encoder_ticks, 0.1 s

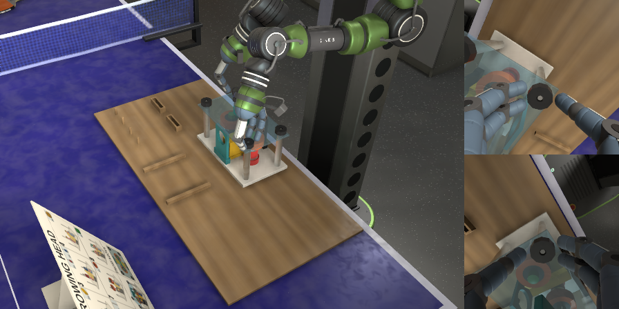R joints -56 -11 109 -40 -91 -100, 316 3 149, 0 0 -100, -89 45 0, 35, tips 0 -26 145, 12 26 146, -12 26 147. L joints -10 -16 113 -26 -65 -137, 415 203 148, 0 0 -100, 88 47 0, 31, tips 0 24 144, 12 -25 146, -12 -24 146. Torso joints 759. Base. Camera 948 938 901, -42 -62 -66, -84 54 2
1409,1919,3285,1596,1012,910,35,0,-26,145,12,26,146,-12,26,147,1929,1863,3330,1754,1305,486,31,0,24,144,12,-25,146,-12,-24,146,759,0,0,2048

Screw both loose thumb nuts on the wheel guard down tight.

1423,1910,3347,1596,979,865,54,0,-38,145,12,38,146,-12,38,147,1943,1858,3390,1760,1252,468,53,0,38,145,12,-38,146,-12,-37,146,759,0,0,2048
